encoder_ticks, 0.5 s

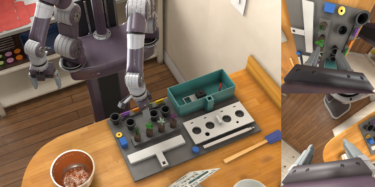R joints 50 -17 11 141 0 45 -25, 182 -334 261, 0 -1 -100, 42 91 0, 94. L joints -29 25 20 93 -12 44 128, 429 22 165, 4 14 -99, -100 -1 -4, 52. Torso joints 825. Base. Camera 1378 -324 1519, -60 21 -77, 38 92 -5
2616,1859,2169,3654,2046,2555,1763,94,1720,2338,2280,3105,1915,2547,3505,52,825,0,0,2048

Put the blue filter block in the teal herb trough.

2616,1859,2169,3653,2047,2555,1763,94,1600,2514,2217,2892,1910,2652,3617,52,825,0,0,2048
